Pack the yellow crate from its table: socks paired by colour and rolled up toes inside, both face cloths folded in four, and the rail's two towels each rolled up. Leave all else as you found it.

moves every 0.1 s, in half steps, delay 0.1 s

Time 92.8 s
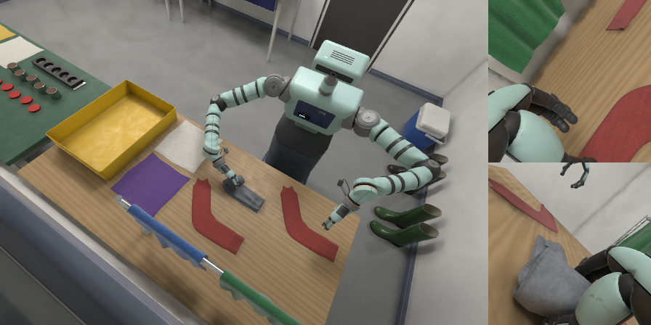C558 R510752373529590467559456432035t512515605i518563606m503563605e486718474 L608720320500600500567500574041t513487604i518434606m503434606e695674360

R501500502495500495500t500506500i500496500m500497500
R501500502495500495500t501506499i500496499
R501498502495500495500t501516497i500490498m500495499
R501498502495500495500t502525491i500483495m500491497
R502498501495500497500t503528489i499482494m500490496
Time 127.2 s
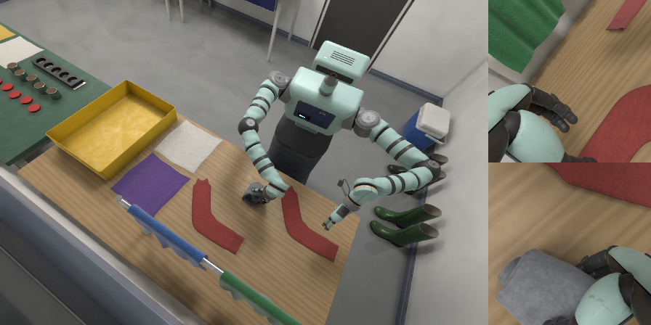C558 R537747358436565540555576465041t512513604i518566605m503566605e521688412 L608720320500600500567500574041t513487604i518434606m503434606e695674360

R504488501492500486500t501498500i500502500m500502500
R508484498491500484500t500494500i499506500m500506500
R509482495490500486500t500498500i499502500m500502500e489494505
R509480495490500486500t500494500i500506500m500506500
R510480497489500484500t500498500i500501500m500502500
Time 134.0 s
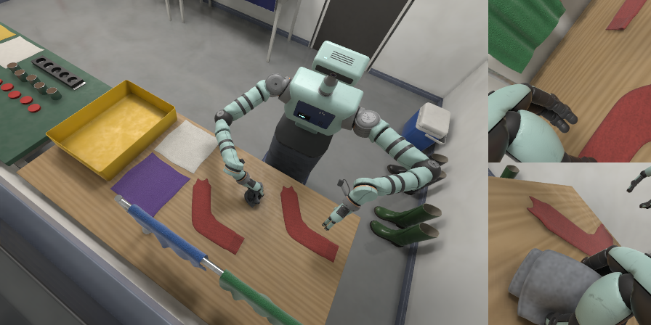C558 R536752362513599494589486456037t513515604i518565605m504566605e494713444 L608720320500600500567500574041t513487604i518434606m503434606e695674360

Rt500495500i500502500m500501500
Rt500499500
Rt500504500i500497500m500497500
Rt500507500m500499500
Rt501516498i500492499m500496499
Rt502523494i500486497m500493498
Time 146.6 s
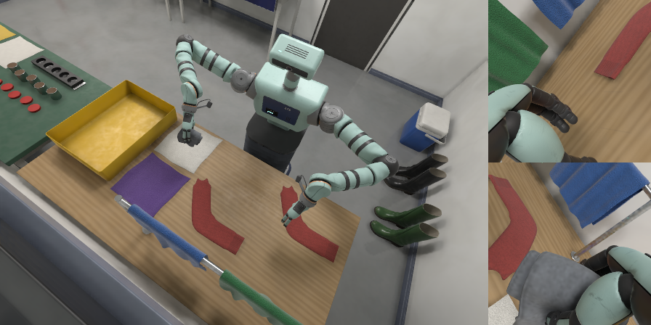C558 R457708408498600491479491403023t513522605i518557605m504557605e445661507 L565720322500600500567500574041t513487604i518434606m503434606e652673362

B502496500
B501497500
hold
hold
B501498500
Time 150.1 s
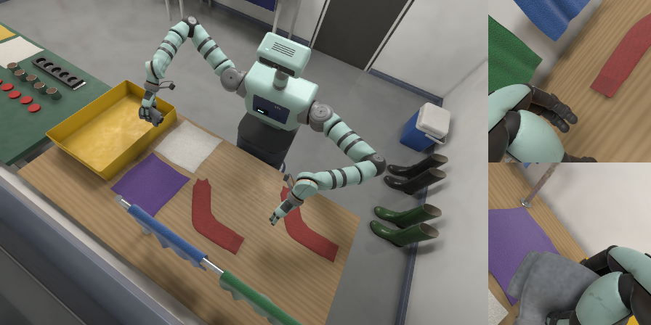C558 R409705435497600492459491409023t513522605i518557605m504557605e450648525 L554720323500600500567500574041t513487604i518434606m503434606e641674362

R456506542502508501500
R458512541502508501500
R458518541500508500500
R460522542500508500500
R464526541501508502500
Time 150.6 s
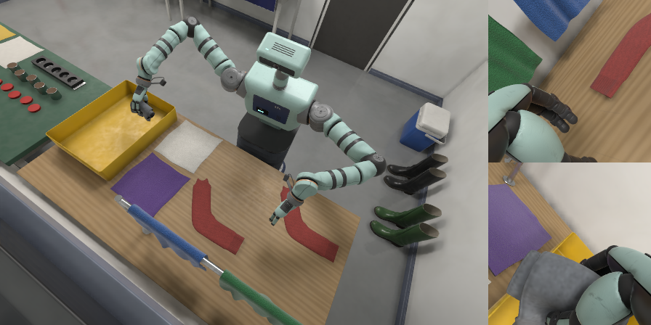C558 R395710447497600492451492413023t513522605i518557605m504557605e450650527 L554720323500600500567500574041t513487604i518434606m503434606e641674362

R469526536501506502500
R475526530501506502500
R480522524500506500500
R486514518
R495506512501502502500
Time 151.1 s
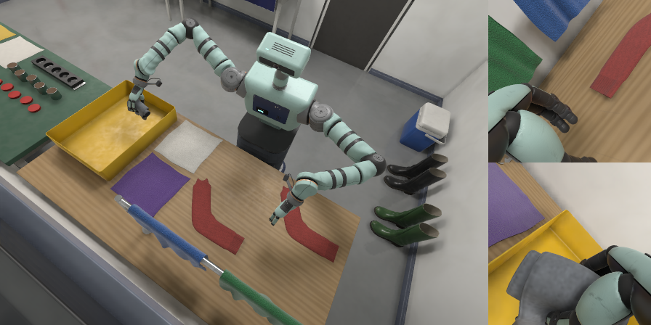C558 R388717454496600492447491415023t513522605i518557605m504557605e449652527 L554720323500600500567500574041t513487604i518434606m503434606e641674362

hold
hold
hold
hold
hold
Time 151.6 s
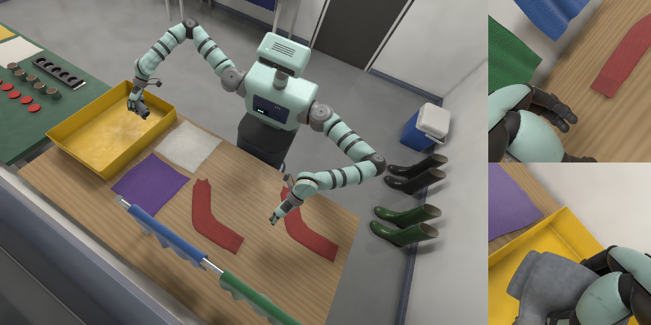C558 R388718455495600493447491416023t513522605i518557605m504557605e450652527 L554720323500600500567500574041t513487604i518434606m503434606e641674362

R502496499
hold
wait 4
R502510501
R502524501498500501500
R503536503
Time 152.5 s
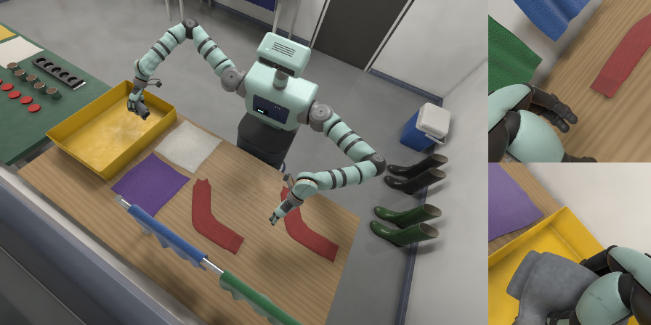C558 R388720454495600492447491416023t513522605i518557605m504557605e449652527 L554720323500600500567500574041t513487604i518434606m503434606e641674362

R503540503498500501500
R504542505497500503500
R504542505497500503500
R504540507
R506536507498500501500
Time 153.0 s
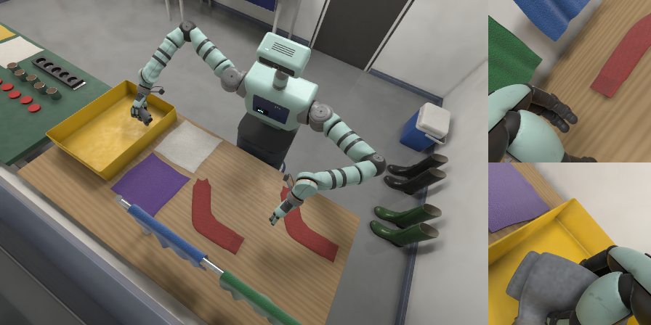C558 R388732455494599490447488416023t513522605i518557605m504557605e446656526 L554720323500600500567500574041t513487604i518434606m503434606e641674362

R507530509
R508526512502500499500
R511524516505500496500
R514522521505500496500
R515520523505500496500
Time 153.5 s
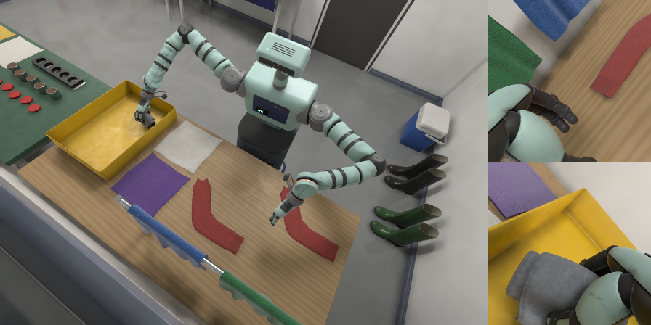C558 R390741458495600491447490416023t513522605i518557605m504557605e445658526 L554720323500600500567500574041t513487604i518434606m503434606e641674362

R515518523505500496500
R512514521507500496500
R512512520509500495500
R511512516509500493500
R510512514510500493500
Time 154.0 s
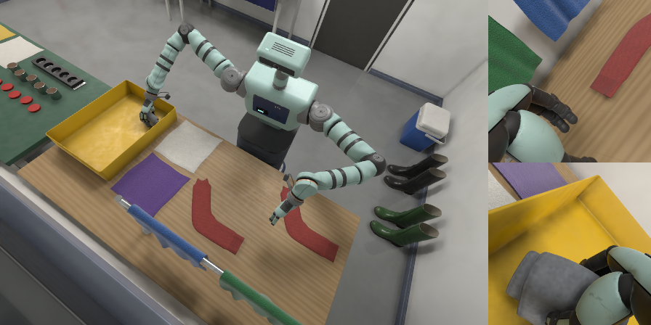C558 R393746464499600498447498415023t513522605i518557605m504557605e445657526 L554720323500600500567500574041t513487604i518434606m503434606e641674362

R508510512512500492500
R508510512512500492500
R505506511510500493500
R505504509509500495500
R506502507509500495500
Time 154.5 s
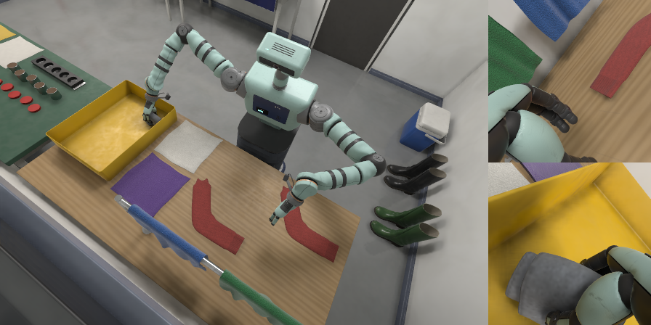C558 R395749467506599508447510416023t513522605i518557605m504557605e443656523 L554720323500600500567500574041t513487604i518434606m503434606e641674362

R505500505507500496500
hold
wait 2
Rt500499500i500502500m500502501
Rt500496500i500504500m500505501
Rt500493500i500506500m500506500
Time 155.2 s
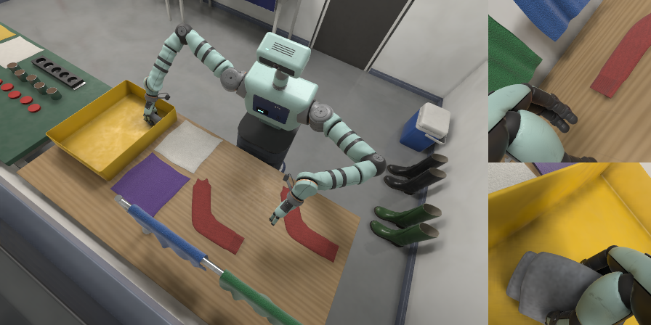C558 R395750468508599512447515416024t513521605i518558605m504558605e443656522 L554720323500600500567500574041t513487604i518434606m503434606e641674362

Rm500505500
Rm500503500
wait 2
Rt500498500i500502500m500501500
Rt500497500i500503500m500503500
Ri500503500
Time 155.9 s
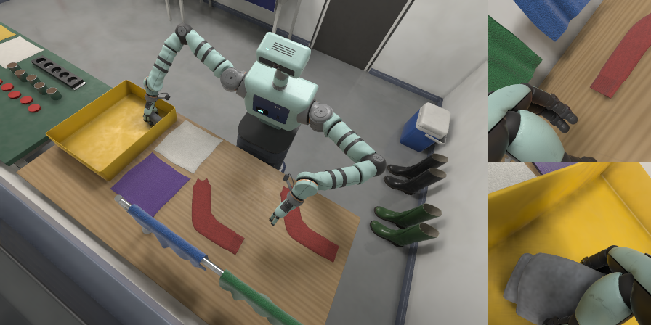C558 R395750468508599512447515416037t512515605i518564605m503564605e443656522 L554720323500600500567500574041t513487604i518434606m503434606e641674362

hold
Rt500498500i500502500m500502500
Rt500496500i500503500m500503500
Ri500503500m500503500
hold
Rt500498500i500502500m500502500
Rt501497500i500504500m500504500
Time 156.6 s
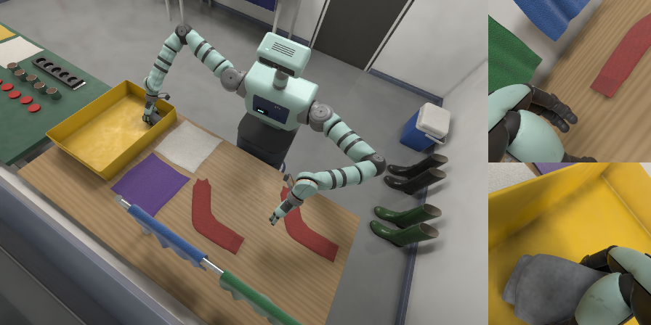C558 R395750468508599512447515416049t512509605i518570605m503570605e443656522 L554720323500600500567500574041t513487604i518434606m503434606e641674362

hold
Ri500502500m500502500
Rt500497500i500503500m500503500
Rt500496500i500503500m500503500
R501498502498500501500
hold
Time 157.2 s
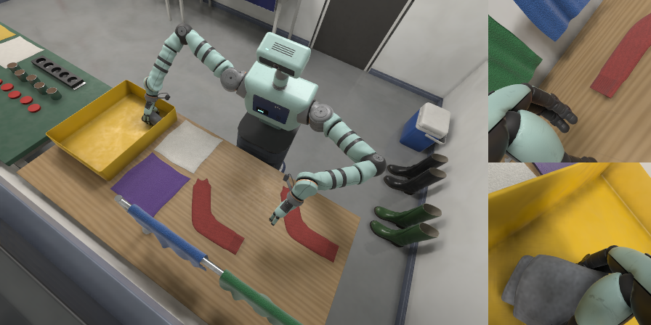C558 R395750468508599512447514416060t513503605i518575605m503575605e443656522 L554720323500600500567500574041t513487604i518434606m503434606e641674362

Rt500496500i500503500m500503500
Ri500504500m500504500
hold
hold
Rt500496500i500503500m500504500
Rm500503500
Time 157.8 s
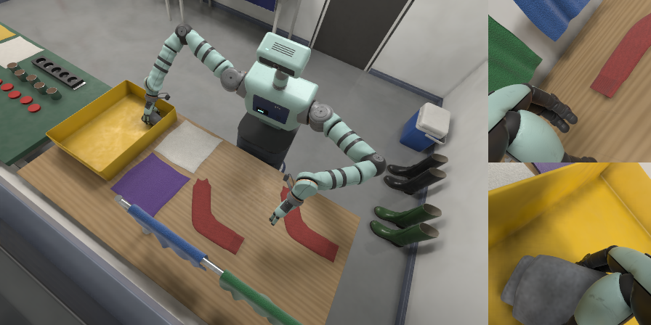C558 R395750468508599511447514416068t513499605i518580605m503580605e443656522 L554720323500600500567500574041t513487604i518434606m503434606e641674362

hold
hold
Rt500497500i500504500m500504500
hold
hold
hold
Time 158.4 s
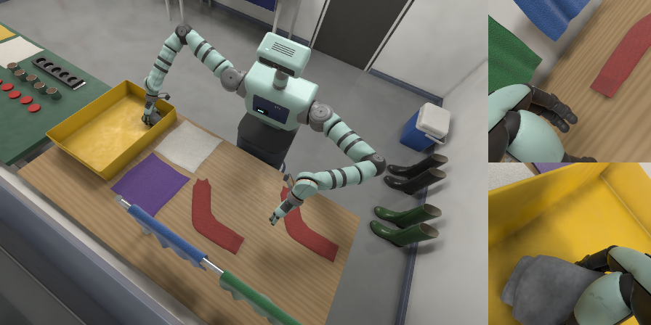C558 R395750468508599511447514416079t513493604i518586605m503585606e443656522 L554720323500600500567500574041t513487604i518434606m503434606e641674362

R502494501
R500486500
R500476500
R502464499
R502456499
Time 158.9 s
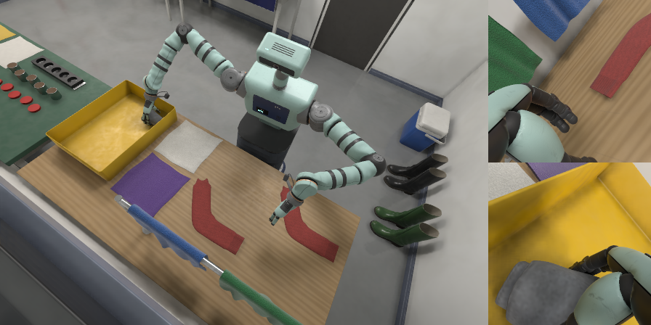C558 R395746467508599511447514416080t513493604i518586605m503586605e445655523 L554720323500600500567500574041t513487604i518434606m503434606e641674362

R499452498
R499448496
R499448496
R499448496
R502448493499500502500
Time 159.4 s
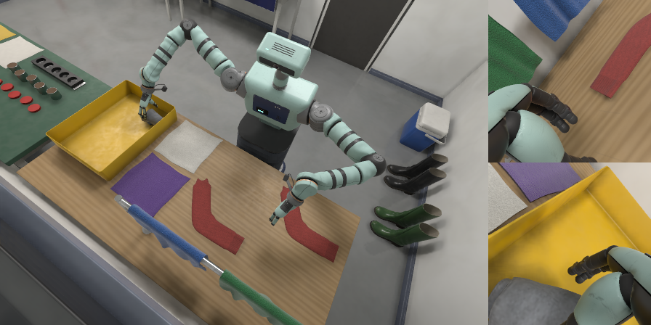C558 R394733466508599511447514416080t513493604i518586605m503586605e449651526 L554720323500600500567500574041t513487604i518434606m503434606e641674362

R504446493497498503500
R507446490494496502500
R507446490494496502500
R507456490497498503500
R506468492497498503500
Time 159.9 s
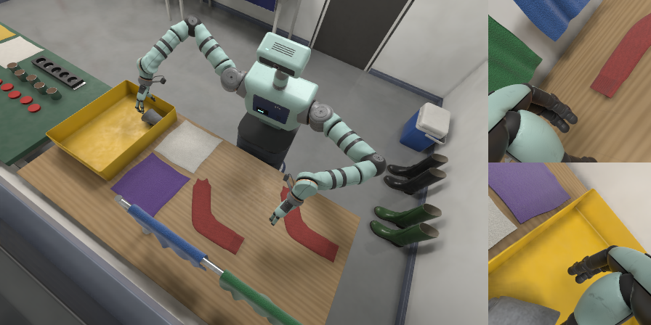C558 R396720463505600508449510414080t513493604i518586605m503586605e452649529 L554720323500600500567500574041t513487604i518434606m503434606e641674362

R505484496498498501500
R502494501
hold
hold
R512494490498498501500t500501500i500499500m500498500 L496498499i500501500
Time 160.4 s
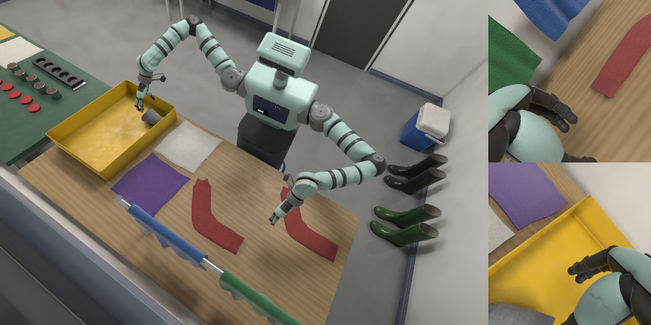C558 R396718463505600507450509414080t513493604i518586605m503586605e454649529 L554720323500600500567500574041t513487604i518434606m503434606e641674362

R521492478498494501500t500505501m500499500 L489498497500498500500t500499500m500501500
R529490469498492501500t500516502i499492502m500495500 L484498494500496500500
R535490461496492501500t500505500i500497500 L479498493500496500500i500501500
R538490456497490503500i500497499m500495500e493504496 L477500492500496500500m500501500
R541490453497490503500t500498499i500500499m500495500 L475500492498496501500
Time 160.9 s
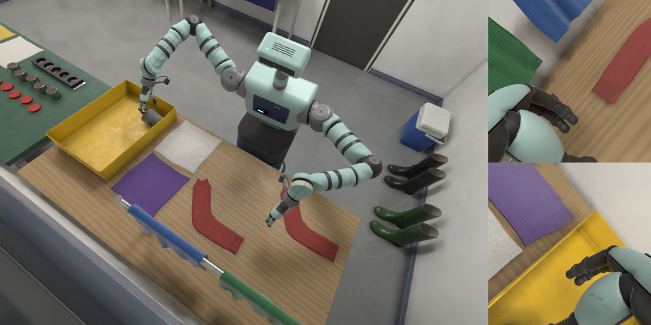C558 R404716453503600505456506411066t513502605i518580606m503581605e453648529 L548721321500600500565499576039t513486604i518435606m503435605e635675360

R543492453496490501500t500500499i500498499 L475502492498496501500t500496500i500503500m500502500
R545494452496490501500t500503500i500496500m500495500 L477502494500496500500t500498500i500501500m500501500
R544494448494488502500t500504500i500496500m500496500 L477504492500494500500t500496500i500503500m500502500
R546496448494488502500t500505500i500495500m500495500 L477504492t499500500i500501500m500501500
R546496448496490501500i500495500m500496500 L477504492498496501500t500501500i500500499
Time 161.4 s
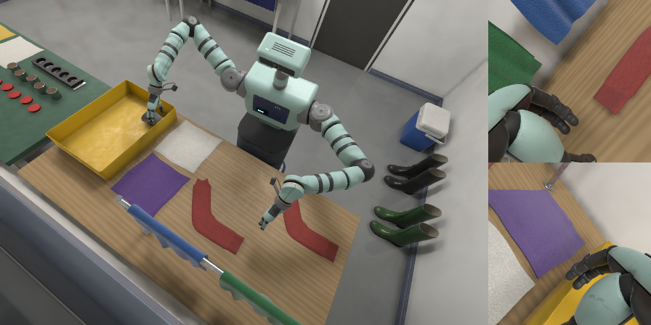C558 R415715439500600502465502406058t513505605i518576605m503574605e450649525 L541722318501600500562499579033t513483604i518438606m503437605e628677356

R547496445496490501500t500504500i500495500m500495500 L479506491499494502500t500501500i500499500
R548498443496488501500t500501500i500499500m500499500 L479506491
R550500440498488499500t500508500i500495500m500497500 L479506491500496500500
R551502438498488499500t500501500i500498500 L479506493500496500500t500496500i500503500m500502500
R554506435498488501500t500504500i500495500m500496500 L479508491498496501500t500499500i500501500m500501500
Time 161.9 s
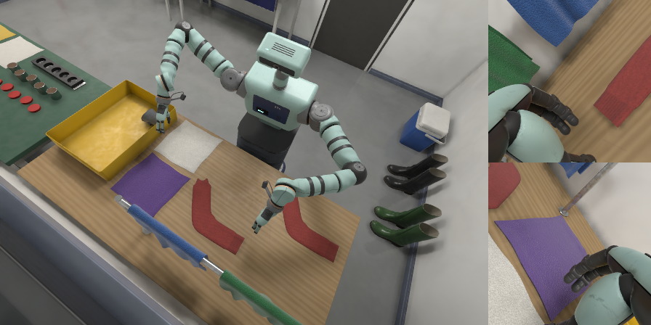C558 R429716423500600500475500403046t513511605i518569605m503569605e441654517 L535725316500600500558500581034t513484604i518437605m503438605e621679354

R558508432500488500500t500505500 L479510491498496501500t500496499i500503499m500502499
R558512427500488500500t500512498i500492499m500496499 L479510493500494500500t500499500i500501500m500501500
R558514427498488501500t500503500i500497500m500497500 L481508491t500501500
R558516427498488501500t500505499i500495499m500496499e461560413 L481508491498496501500t500501500i500499500
R559518429498488501500t500498500i500499500m500498500e470556409 L483510492498496501500i500501500
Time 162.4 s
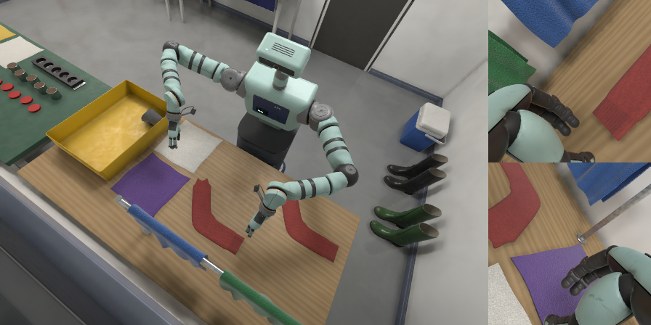C558 R443720405500600501485501401034t513518604i518563605m503565605e430667502 L529728313500600500555500583030t513482604i518439605m503439605e615681353

R558518432498488501500t500502500i500498500 L483510492500496500500i500501500
R553520437500488500500t500508499i500495500m500498500 L483512490500494500500t500496500i500503500m500502500
R546520443500488500500t500501500i500498500m500497500 L483510490t500499501i500501500m500501500
R542520449498490501500t500504500i500497500 L483512492499496502500t500497500i500502500m500501500
R539522454498490501500t500497501i500501501 L483512492499496502500t500501500i500499500
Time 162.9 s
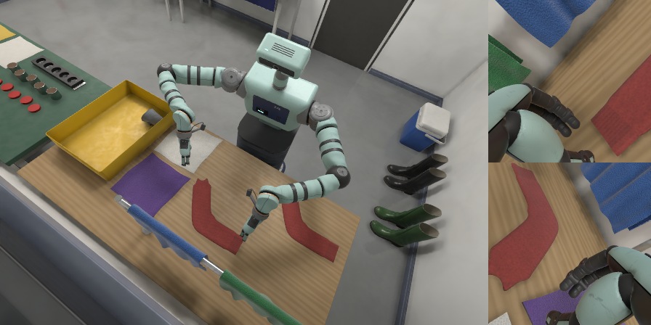C558 R458727386500600501497501400026t513521604i518559605m503561605e426682476 L523732310500600500551500586027t513480605i518441605m503441605e607684353

R536524457498492499500t500501500i500499500 L483514490500496500500
R532526460498494499500t500497500i500501500 L480518489
R532530460498496501500t500498500 L478520488
R530532460498496501500 L480524487498498501500
R530534465500494500500 L482526488
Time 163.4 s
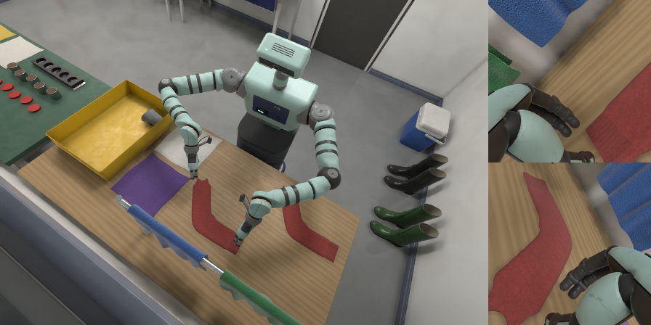C558 R467735374500600500503500400028t513520604i518560605m503560605e428691461 L517738306500600500549500587028t513481604i518440605m503441605e599688353

R525536470500494500500 L483526490
R520534476498496501500 L487524491498498501500
R516532483498496501500 L490524494
R510530491 L496524499500498500500
R503526497498498501500 L500522500
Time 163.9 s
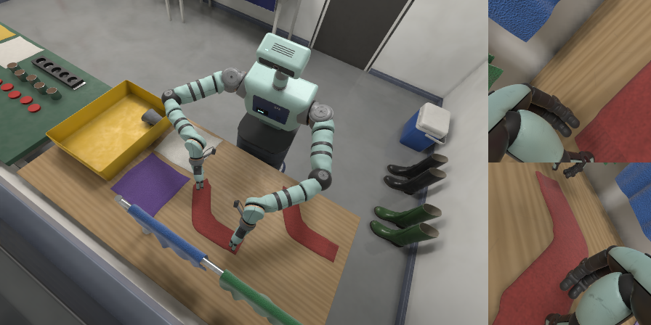C558 R471745367500600500507500400028t513519604i518560605m503560605e432698455 L514746303500600500548500588028t513481604i518440605m503441605e593692354

R502524501 L501520502
R502522501 L501518502
R502520501500500500500 L503518503
R501518502 L503516503
R501512502 L501512502
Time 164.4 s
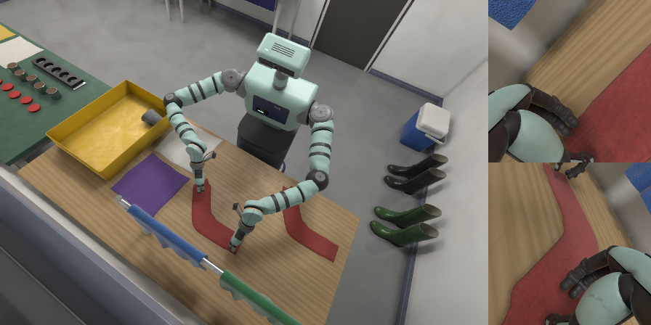C558 R472752367500600500508500400028t513519604i518560605m503560605e433702455 L514752303500600500547500588028t513481604i518440605m503441605e592695355

R501508502 L501506502
L503502503
hold
L502496501
hold
R502498501
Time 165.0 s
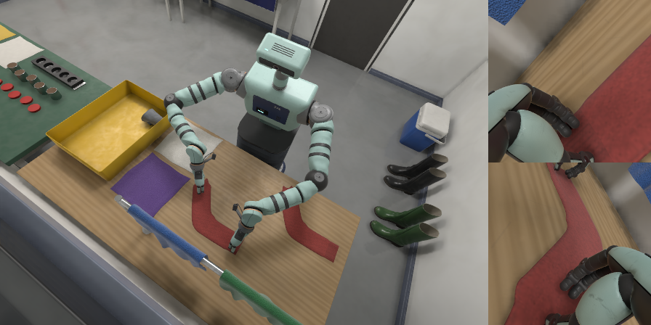C558 R471754367500600500508500400028t513519604i518560605m503560605e433703455 L514753303500600500547500588028t513481604i518440605m503441605e592697355

R502500501 L501500502
R502502501 L501502502
R501504502 L503502503
R501504502 L503502503
R502504501 L502502501
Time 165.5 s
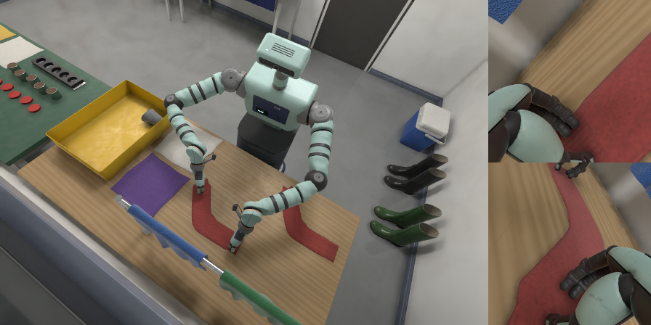C558 R472755367500600500508500400028t513519604i518560605m503560605e433704455 L514755303500600500547500588028t513481604i518440605m503441605e592697355

R501504502t500502500i500498500m500498500 L502504501t500498500i500502500m500502500
R501504502t500504500m500499500 Lt500494499i500504499m500502499
Rt501513497i500492498m500496499 L502504501t501487497i500508498m500505499
Rt502522493i500486496m500494498 Lt502482495i499511497m500506498
Rt503524491i499484495m500492497 Lt502483494i499511497m500506498
